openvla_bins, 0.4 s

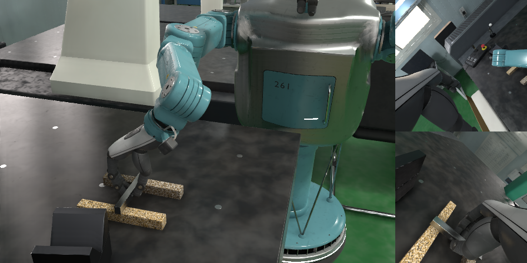R -127 110 781, -1 90 43, -96 -13 26, 11, tips 15 35 124, 21 60 125, 4 61 125. L 189 -226 701, 0 89 46, 29 -44 85, 96, tips 15 12 123, 21 -106 124, 4 -106 125. Camera 497, 0 -89 -46

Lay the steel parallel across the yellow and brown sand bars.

128 128 128 128 128 128 100 128 114 129 128 140 128 128 140 129 128 128 128 128 128 128 255 128 128 128 128 128 128 128 128 128
